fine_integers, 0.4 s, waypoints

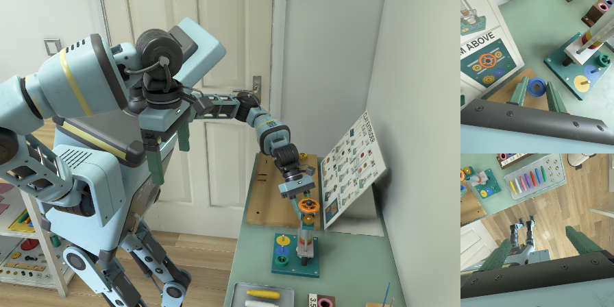R 328 -281 509, 0 0 -100, 0 -100 0, 110. L 558 186 51, 46 -45 -76, -70 -71 0, 37. Base. Camera 633 -846 904, -27 81 -52, 95 30 -2
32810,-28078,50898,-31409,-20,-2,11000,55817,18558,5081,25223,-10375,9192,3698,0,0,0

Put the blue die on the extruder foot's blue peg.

32768,-28129,50889,-31407,-19,-7,11000,49049,5400,10028,24518,-11456,8850,2701,-4,13,0
